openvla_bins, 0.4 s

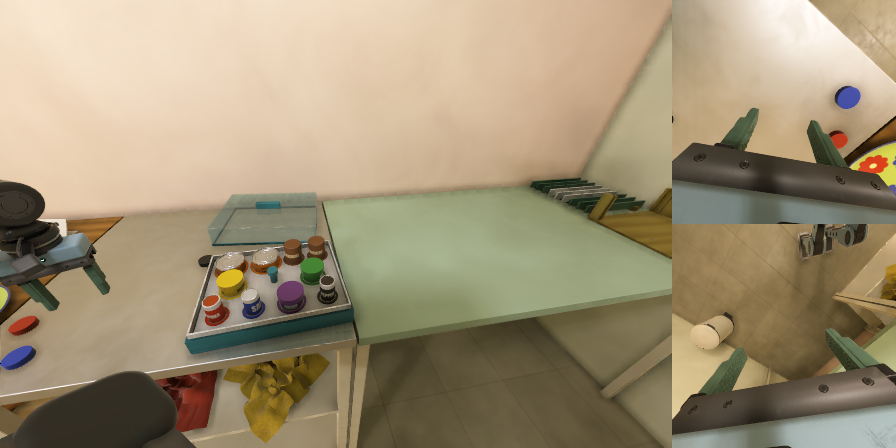R 422 144 -19, 0 85 53, -87 -26 42, 110. L -516 142 478, 1 85 53, -86 27 -43, 69. Base. Head 30 32. Camera 449, 0 -85 -53

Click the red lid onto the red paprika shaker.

128 128 128 128 128 128 255 56 147 126 128 132 131 159 128 128 128 128 128
